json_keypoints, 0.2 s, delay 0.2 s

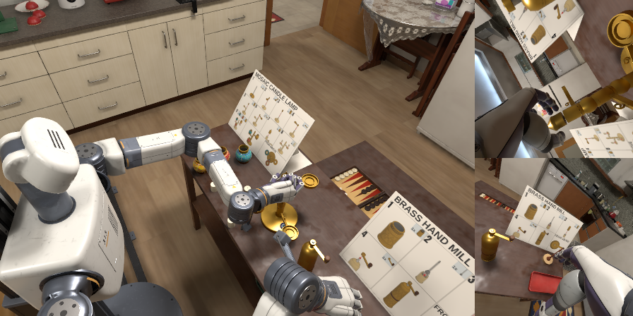R 600 -291 311, 0 0 -100, 100 0 0, 96, tips 15 -12 123, 21 106 124, 4 106 125, -13 107 122, -28 104 102. L 660 127 239, 45 87 -19, -89 46 2, 40, tips 15 -19 124, 24 -74 125, 6 -75 125, -10 -40 66, -21 -39 60. Base. Camera 360 -503 1044, 15 68 -72, 98 -21 0
{"right": {"points": [599.8, -291.0, 431.1, 541.8, -291.0, 311.1, 657.8, -291.0, 311.1], "thumb": [15.0, -12.0, 123.1], "index": [21.1, 105.7, 124.2], "middle": [4.0, 106.3, 125.3], "ring": [-12.5, 106.7, 121.6], "little": [-28.1, 104.4, 102.2]}, "left": {"points": [605.6, 23.0, 262.4, 633.2, 141.4, 239.8, 686.5, 113.5, 238.8], "thumb": [14.6, -19.2, 124.1], "index": [23.7, -74.2, 125.4], "middle": [6.2, -74.6, 125.1], "ring": [-10.0, -40.0, 65.8], "little": [-21.0, -39.0, 59.5]}, "base": [0.0, 0.0, 0.000]}

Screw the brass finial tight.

{"left": {"points": [612.7, 34.3, 300.1, 633.2, 141.6, 242.0, 687.1, 113.8, 241.2], "thumb": [14.7, -19.3, 124.1], "index": [23.6, -74.8, 125.3], "middle": [6.1, -74.6, 125.1], "ring": [-10.0, -40.0, 65.4], "little": [-21.5, -39.6, 59.3]}, "base": [0.0, -0.1, 0.000]}
